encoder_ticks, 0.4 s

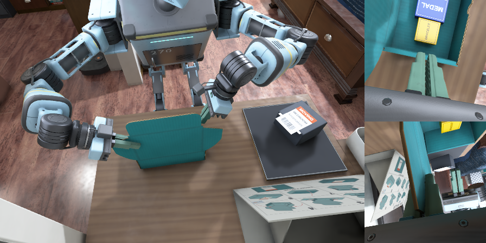R joints 121 44 -74 77 133 -71 -62, 620 -154 171, 0 85 -53, -100 0 0, 3. L joints 129 32 -77 95 -76 81 -25, 546 59 148, 0 -43 -90, -100 -1 0, 3. Torso joints 253. Base. Camera 965 -24 708, -60 2 -80, 13 99 -7
3427,2552,1206,2926,3567,1245,1341,3,3511,2410,1175,3129,1188,2970,1760,3,253,0,0,2048

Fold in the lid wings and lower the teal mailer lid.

3427,2551,1206,2925,3567,1245,1341,0,3429,2530,1278,3106,1300,2918,1610,0,253,0,0,2048
